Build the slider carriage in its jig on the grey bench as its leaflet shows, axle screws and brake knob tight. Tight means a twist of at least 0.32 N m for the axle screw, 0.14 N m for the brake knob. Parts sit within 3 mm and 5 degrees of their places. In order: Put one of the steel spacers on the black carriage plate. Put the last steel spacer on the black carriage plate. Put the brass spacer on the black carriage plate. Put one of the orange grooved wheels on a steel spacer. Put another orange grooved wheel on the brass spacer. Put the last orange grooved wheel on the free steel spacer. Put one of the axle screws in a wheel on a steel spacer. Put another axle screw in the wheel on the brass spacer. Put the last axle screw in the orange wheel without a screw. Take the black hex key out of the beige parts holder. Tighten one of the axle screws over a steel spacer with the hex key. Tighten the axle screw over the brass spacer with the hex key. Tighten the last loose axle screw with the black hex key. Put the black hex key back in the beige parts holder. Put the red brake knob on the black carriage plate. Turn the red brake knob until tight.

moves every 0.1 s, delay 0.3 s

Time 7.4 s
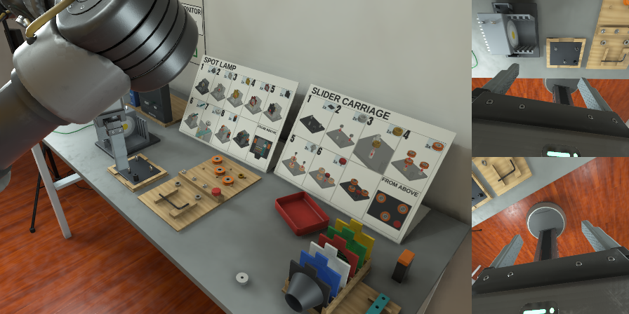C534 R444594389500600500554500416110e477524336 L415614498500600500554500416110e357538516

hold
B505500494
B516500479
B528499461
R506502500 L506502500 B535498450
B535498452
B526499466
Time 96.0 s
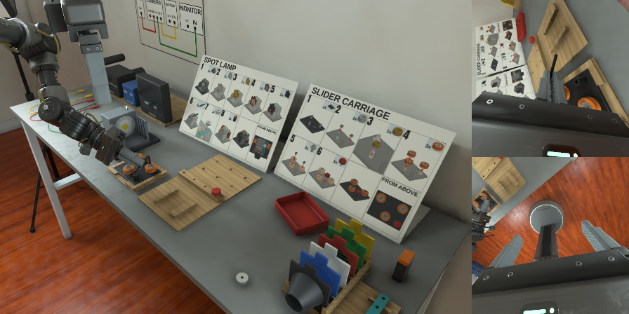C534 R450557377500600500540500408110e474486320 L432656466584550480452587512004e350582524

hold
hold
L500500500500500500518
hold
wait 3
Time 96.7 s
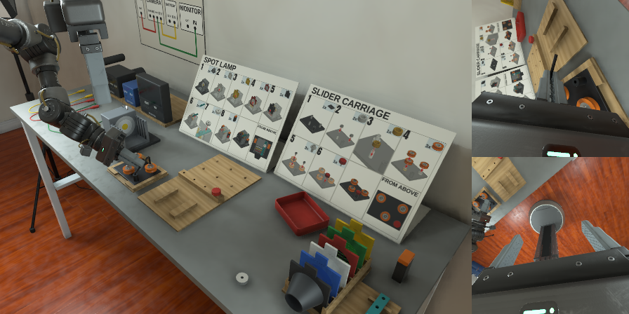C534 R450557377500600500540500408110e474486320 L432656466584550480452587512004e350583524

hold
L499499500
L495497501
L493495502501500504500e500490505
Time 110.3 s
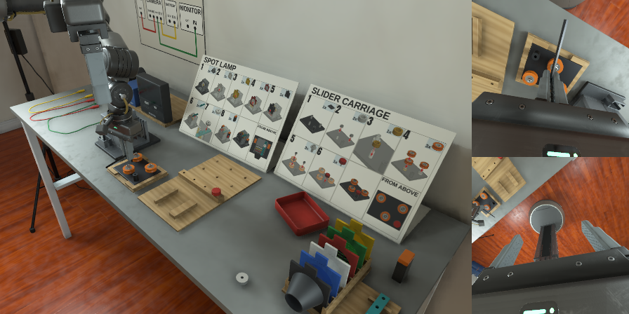C534 R450557377500600500540500408110e474486320 L419656476500600500421500562004e393551519

hold
L500500500500500500500
hold
hold
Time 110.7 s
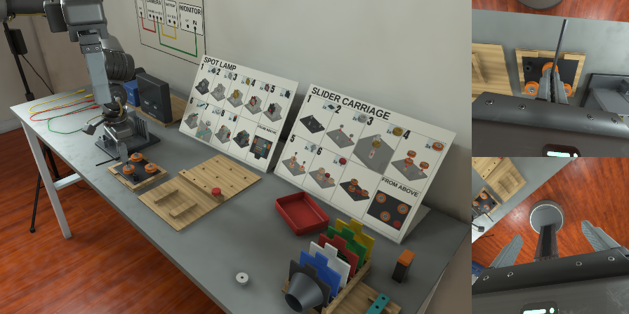C534 R450557377500600500540500408110e474487320 L415658476500600500441500581004e392552520

L500501501
L500503501
L499504501
L499503500
L500503500
L500503500
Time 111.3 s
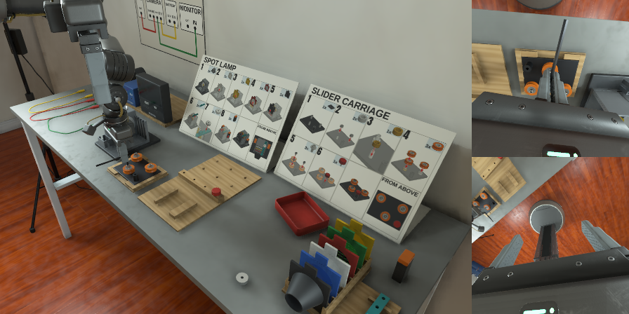C534 R450557377500600500540500408110e474487320 L415659476500600500441500581004e392552520

hold
hold
L500501500500501500514
L500501500500501500510
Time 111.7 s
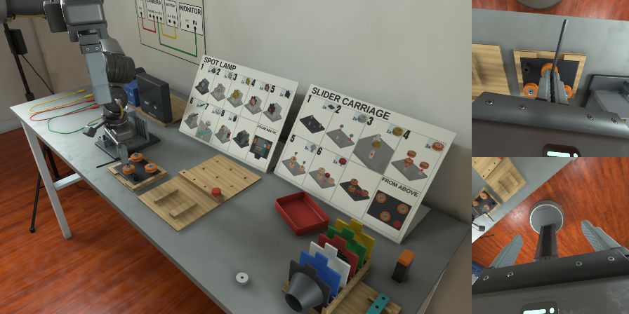C534 R450557377500600500540500408110e474486320 L415660476500600500441500581004e392553520

hold
hold
hold
hold
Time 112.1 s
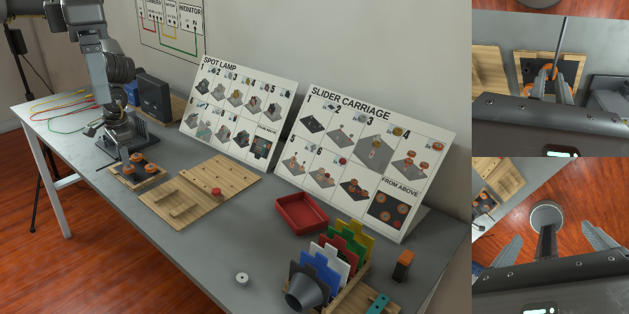C534 R450557377500600500540500408110e474487320 L415660476500600500442500582018e392553520

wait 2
L508499506
L516499511
L522499512
L522499508
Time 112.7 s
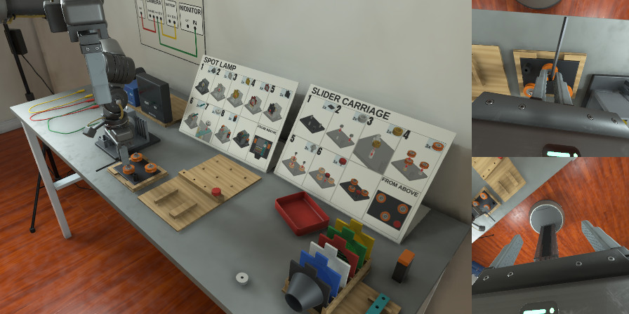C534 R450557377500600500540500408110e474487320 L415660476500600500442500582014e392554520

L518499493
L511499477500500500486
L497500470e518504486
L483500471e511504491
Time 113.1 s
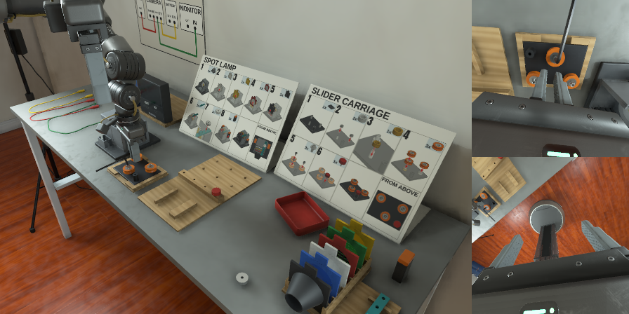C534 R450557377500600500540500408110e474486320 L424660481500600500442500582014e393552519

L472500480e502504497
L469500491500499500500e493505504
L474500500500498500500
L481500505500497500500
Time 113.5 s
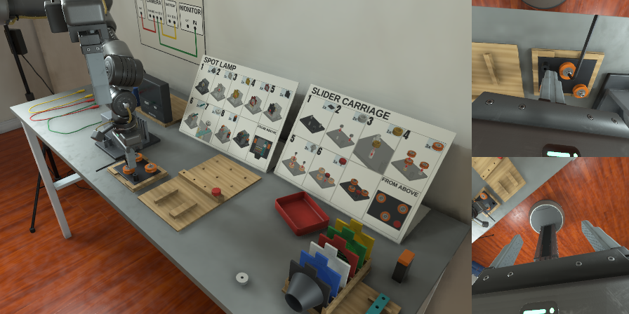C534 R450557377500600500540500408110e474486320 L421660469500600500442500582000e400554514

L485500510500496500500
L485500515500495500500
L487500522500493500500
L492500529499492500500
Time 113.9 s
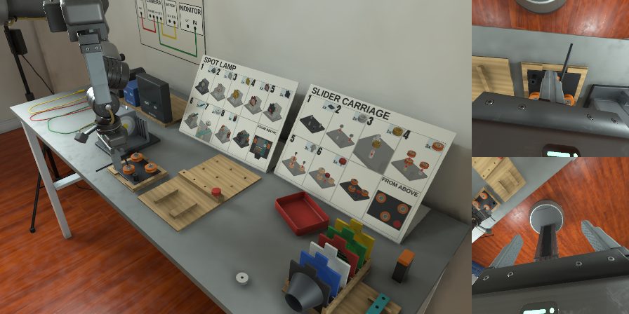C534 R449557377500600500540500408110e474487320 L412660469500600500440500580000e396555517

L508501535499490500500
L524501535500488500500
L538500519500488500500e513494494
L543499499500488500500
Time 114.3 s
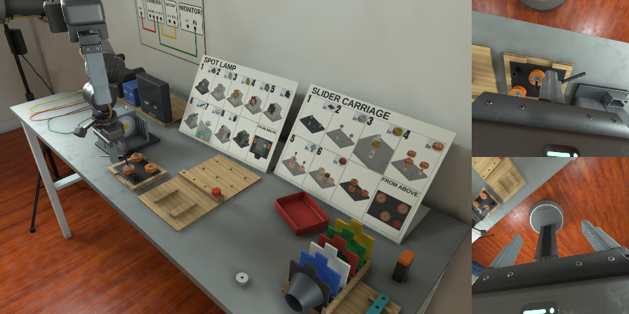C534 R450557377500600500540500408110e474487320 L408660479500600500432500573000e386554523

L536499477501488500500
L521500463501487500500
L499500458500487500500
L478500464500487500500
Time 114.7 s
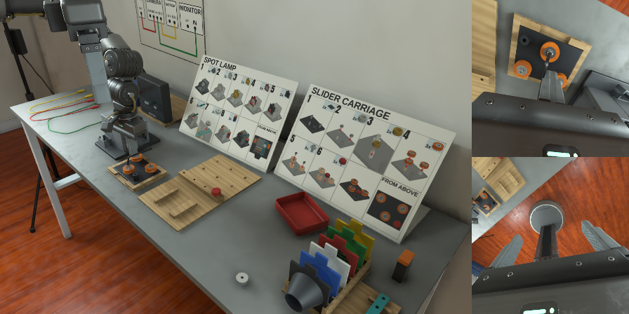C534 R450557377500600500540500408110e474486320 L422660485500600499420500560000e388552522

L462500481500488500500e494507503
L457500500500488499500e480502513
L464500523500488500500e465499522
L479500537500488500500e459495525
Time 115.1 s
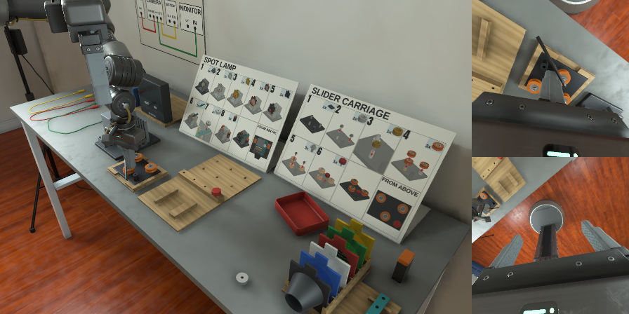C534 R450557377500600500540500408110e474486320 L420660469500600500410500544000e397556515

L501501541500487500500e469493518
L521500537500487500500e487492508
L538500519500488500500e511496495
L544500499500488500500e527500486
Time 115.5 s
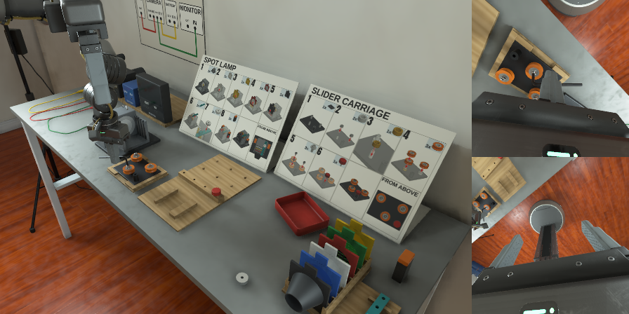C534 R449557377500600500540500408110e474487320 L408660479500600500404500528000e386556523

L536500476500488500500e534505480
L521499462500487500500e533507478
L496499458500488500500
L476500464500488500500
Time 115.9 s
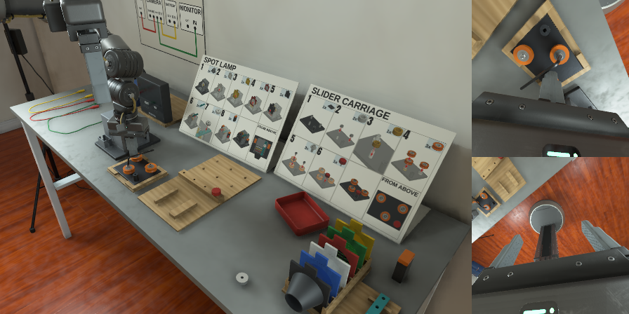C534 R450557377500600500540500408110e474486320 L423660484500600500401500510000e387554522

L462501482500488500500
L457501501500487500500
L465500524500487500500
L479500538499487500500
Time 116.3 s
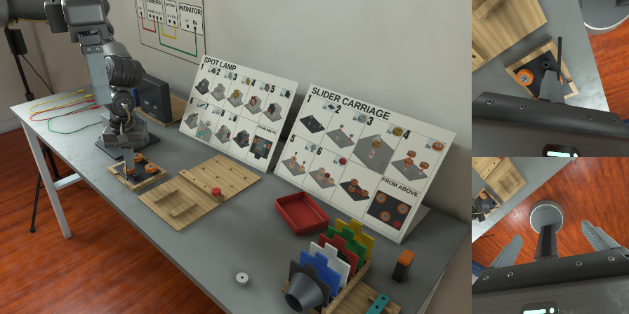C534 R450557377500600500540500408110e474486320 L420660469500600500400500493000e396558516

L502500542499488500500e471489517
L522500536500488500500
L539500517500488500500
L544500497500487500500
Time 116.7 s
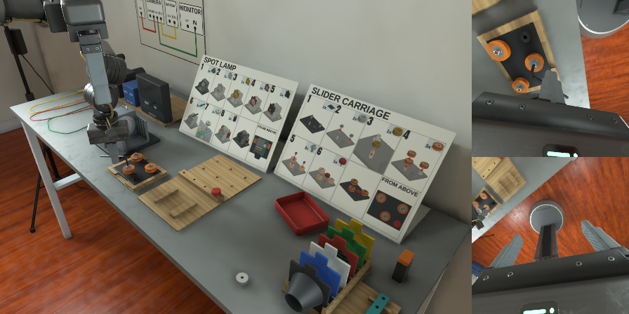C534 R449557377500600500540500408110e474486320 L408660479500600500403500474000e383559523

L535500475500487500500
L519499462501488500500
L495500458501488500500e523509483
L476500465500488500500e510508491
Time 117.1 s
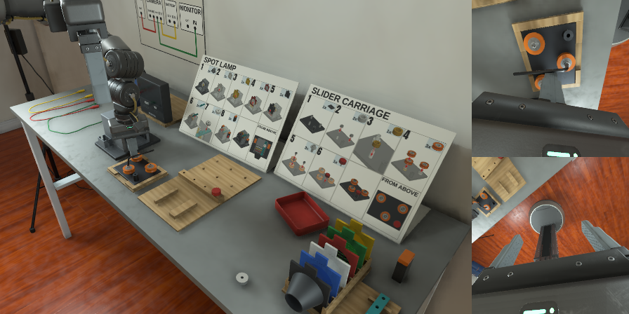C534 R450557377500600500540500408110e474487320 L423661484500600499410500457000e386557522

L461500483500488500500
L457500504500488500500
L466500525500487500500
L482501538499487500500
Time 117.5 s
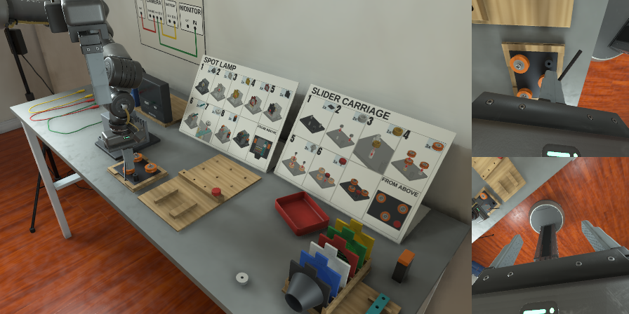C534 R450557377500600500540500408110e474486320 L420660469500600500418500442000e395560516

L504501542499488500500
L523500535500488500500
L539499517500487500500e516493494
L544499497500488500500
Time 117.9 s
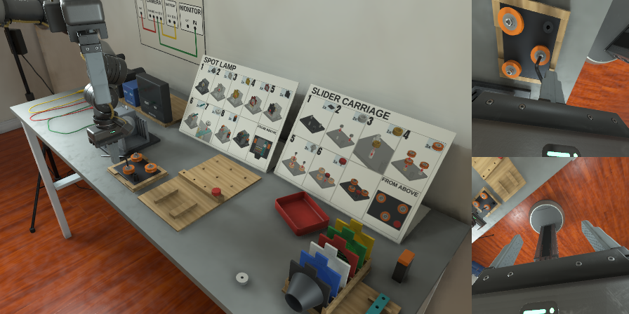C534 R449557377500600500540500408110e474487320 L408661479500600500430500428000e382560523

L535500483501490500500
L521500476501492500500
L509500478500494500500
L503499482500495499500
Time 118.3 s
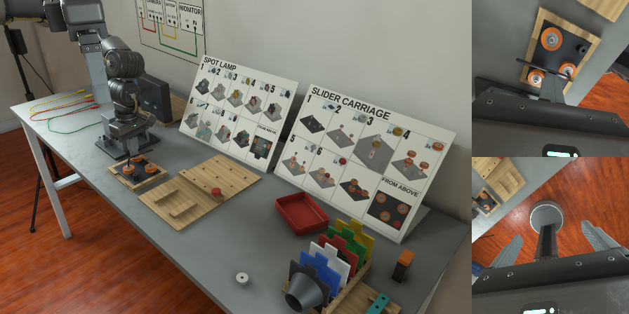C534 R450557377500600500540500408110e474486320 L423661484500600499443500418000e385558523

L499500490
L499500496500499500500
hold
hold
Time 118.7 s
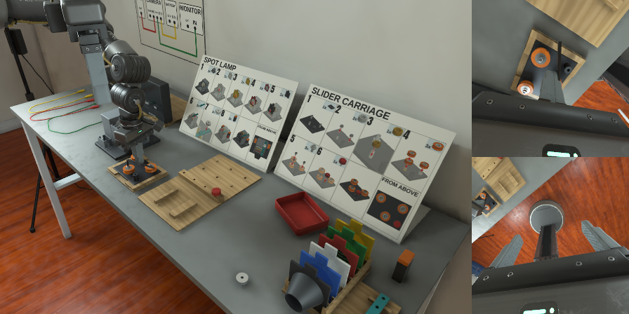C534 R449557377500600500540500408110e474487320 L427661476500600500451500413000e393560517

hold
L500496503
L500491506
L500484505501500503500
L497482501503500505518
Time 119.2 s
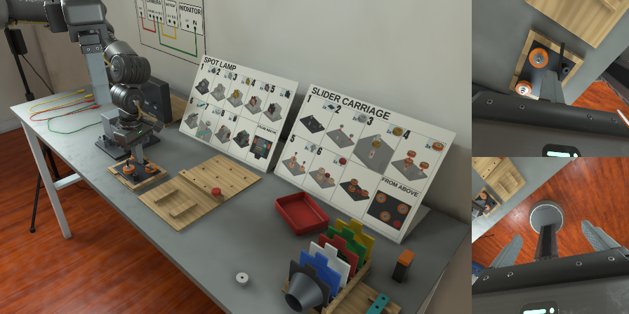C534 R450557377500600500540500408110e474487320 L427661476500600500451500413000e393561517

L491485497504500506500
L484491495504500507500e515487492
L484499495504500507500e515489492
L488505498503500505500e513495491
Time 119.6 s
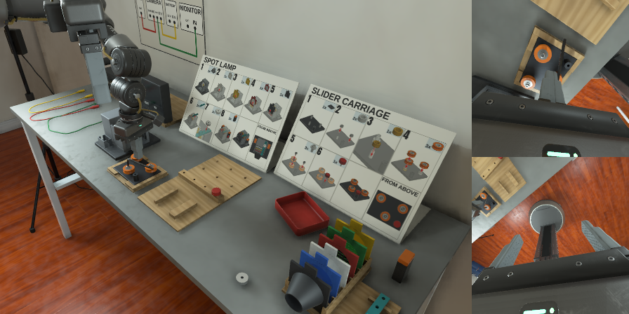C534 R449557377500600500540500408110e474487320 L426655478497600502451500413000e395557517

L493506499502500503500
hold
hold
hold
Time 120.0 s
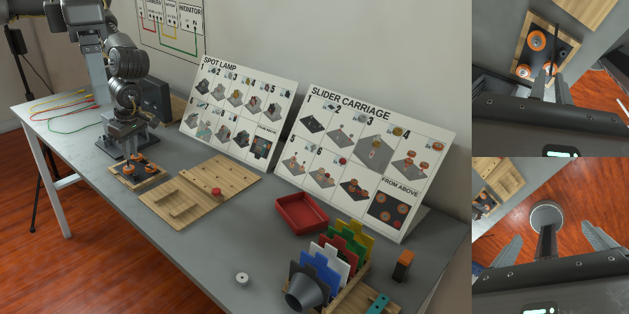C534 R450557377500600500540500408110e474487320 L421654476488599507451500413018e400554514

L499506500
L499512501
L498516501
L498514501
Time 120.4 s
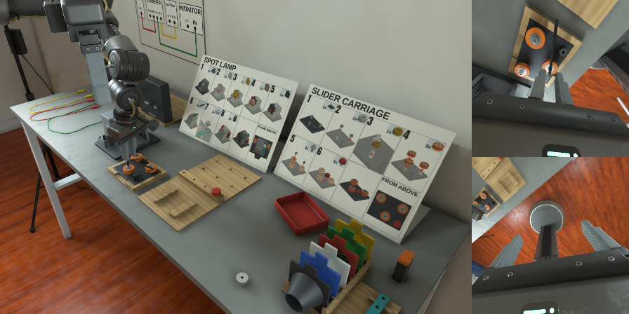C534 R450557377500600500540500408110e474486320 L420655476487599508451500413018e401554513

L499509501
hold
hold
L499499499500500500482
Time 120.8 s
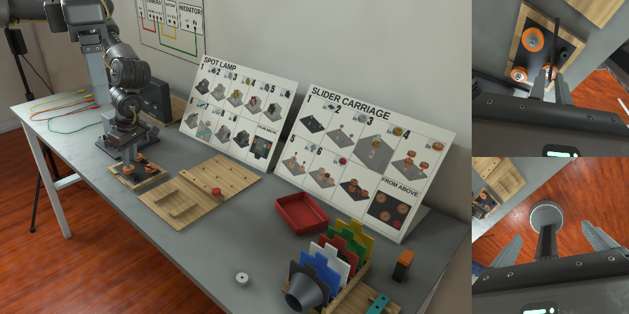C534 R450557377500600500540500408110e474486320 L419661476487599508451500413018e400558513

hold
L500500500
hold
hold
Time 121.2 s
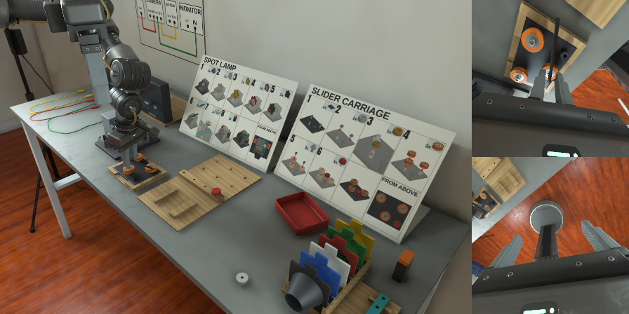C534 R450557377500600500540500408110e474486320 L419661476487599508451500413018e400558513

hold
hold
hold
hold
hold
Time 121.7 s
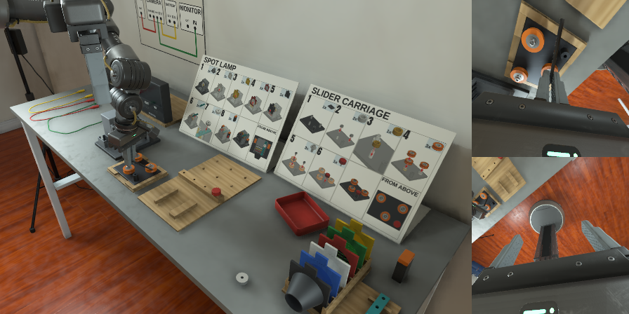C534 R450557377500600500540500408110e474486320 L419661476487599508451500413005e400558513

L499500500497509495500
L498500500494520491500
L497500500492532492500
L496500499494541495500e485495511
L496500499497546498500e494493506
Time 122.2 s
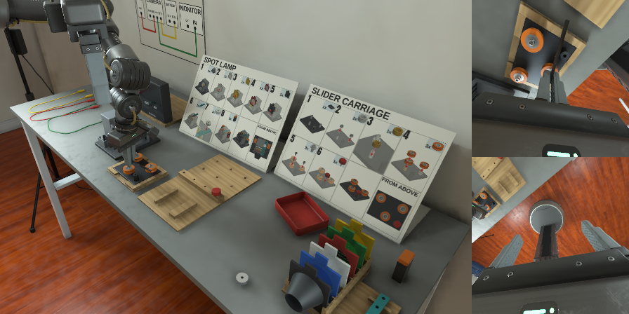C534 R450557377500600500540500408110e474486320 L419661476490599507447500415004e399558514

L497500499499547500500e501493501
L498500499500542501500
L498500500500537500500
L498500500500527499500
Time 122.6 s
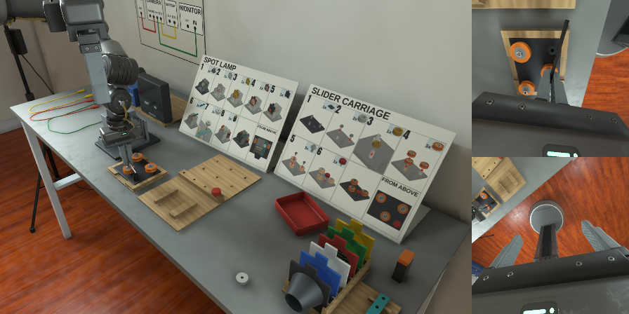C534 R449557377500600500540500408110e474487320 L418661476501600500411501454004e392556519

L499500500500518499500
L500500500501509500500
hold
hold
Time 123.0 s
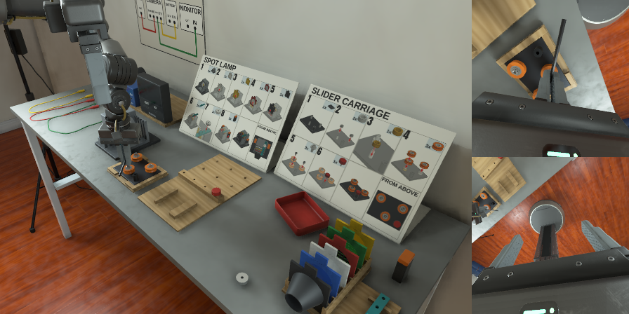C534 R449557377500600500540500408110e474486320 L417661475500600500400500503004e392555519

L500500500500502499500
hold
hold
L501500500500491500500
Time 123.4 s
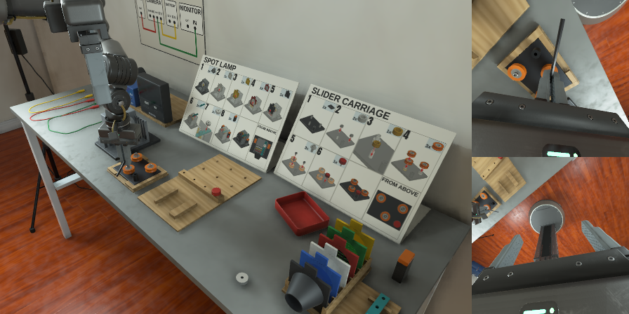C534 R450557377500600500540500408110e474486320 L417661475499600500400500509005e393555519

L501499500500481500500
L501493501500484499500
L501487503500490499500
L502487509500479500500e496489504
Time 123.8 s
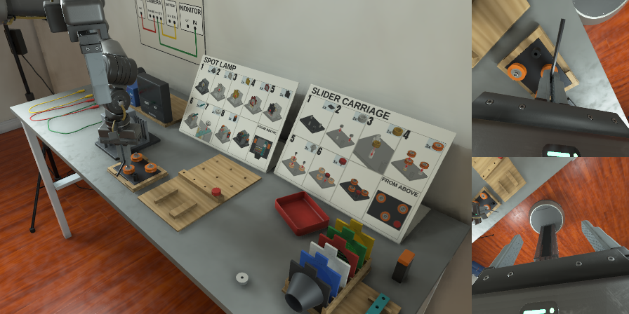C534 R450557377500600500540500408110e474486320 L417661476500600500400500505005e392555519

L503492514500461501500e492494506
L503496517500450500500e489499506
L504498518500446500500e487501507
L503499519500445500500e488501506
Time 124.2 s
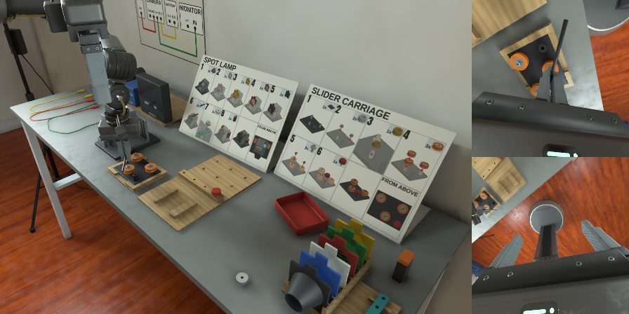C534 R450557377500600500540500408110e474487320 L417657477501600500402500480004e391553520

L503499519500446500500e488501506
L504500519500445500500e487504506
L504501519500446500500e488504505
L503502517500451500500e490504504
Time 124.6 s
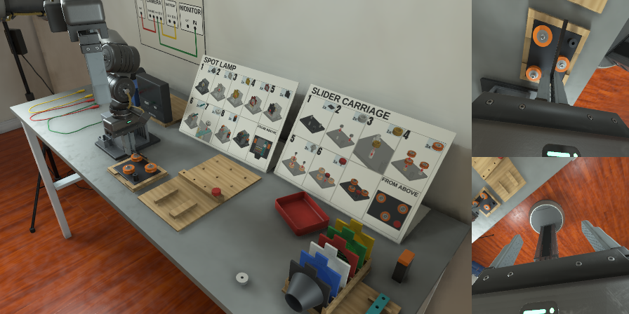C534 R450557377500600500540500408110e474486320 L419656484500600500441500419004e386553523

L503503514500458499500e492504503
L502504510500470499500
L501504507500482500500
L500503503500492500500
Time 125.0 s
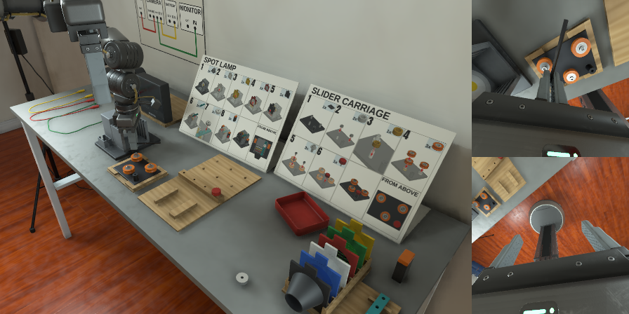C534 R450557377500600500540500408110e474486320 L420656492500600500513500401004e381554525

hold
hold
hold
L500501499
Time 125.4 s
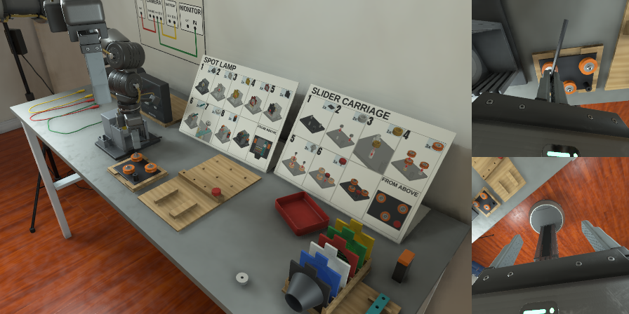C534 R450557377500600500540500408110e474487320 L421658495500600500542500409004e379556526

L500503499
L500503499
L501503500
L501503500
L500503500
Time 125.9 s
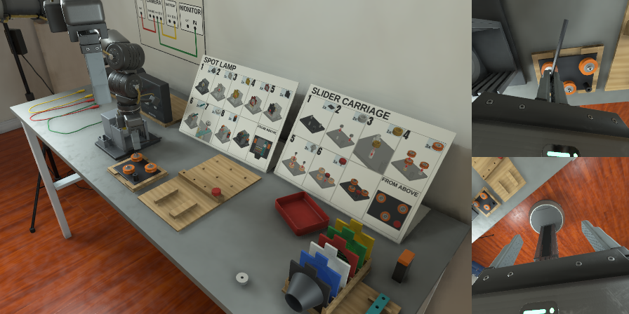C534 R450557377500600500540500408110e474487320 L421659495500600500543500409004e379556526

hold
hold
L500500499500511500500
L500500498500525500500
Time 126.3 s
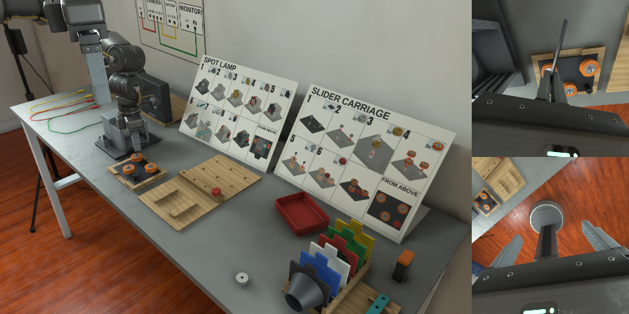C534 R450557377500600500540500408110e474487320 L421660495500600500542500409004e379557525

L500500497500540500500e505493499
L500500496500552500500
L499500496500557500500
L499500496500559500500
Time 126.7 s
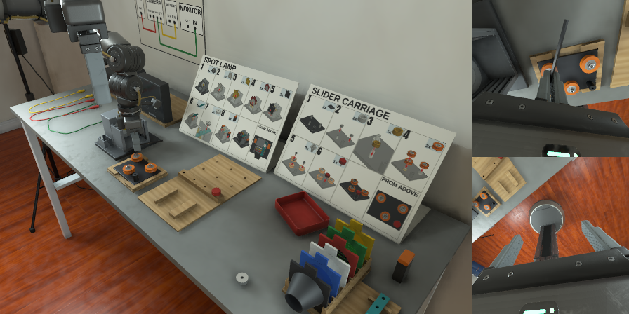C534 R450557377500600500540500408110e474487320 L421660495500600500527500404004e380557525

L498500496500559500500e507492498
L497500497500559500500e507491498
L497500498500558500500
L496500498500559501500
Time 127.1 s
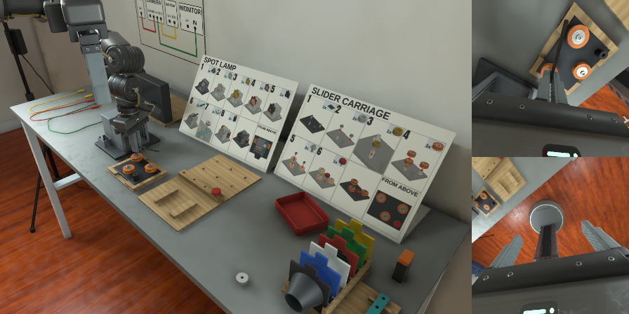C534 R450557377500600500540500408110e474486320 L421660493501600500452500412004e382554525

L496500499500559500500e499501500
L496500500500558500500
L496500501500559500500e495503502
L497500501500559500500
